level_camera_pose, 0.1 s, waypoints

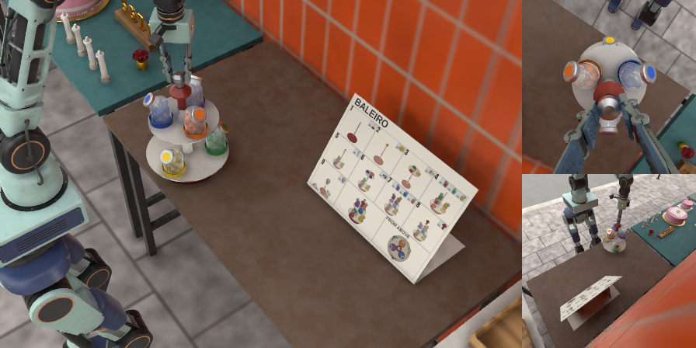R -216 1130 1335, 0 100 0, -99 0 12, 32. Base. Camera 1463, 0 75 66, 100 0 0
R446783584500600500401500512032 B500500500

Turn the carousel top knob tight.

R446783584499600500401499516044
